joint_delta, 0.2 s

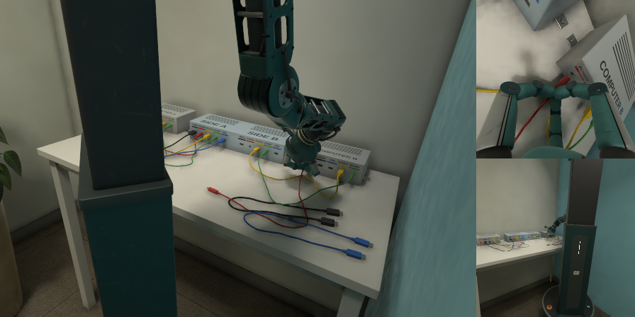R joints -21 5 71 39 -77 28, 422 225 35, 46 34 -82, 82 -51 25, 1, tips 0 -10 137, 5 3 134, -8 5 137. Torso joints 840. Base. Camera -135 -453 454, 39 82 -43, 91 -40 5

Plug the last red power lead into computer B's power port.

R499509488501503499499t500506496i496498497m508495494 B500500500
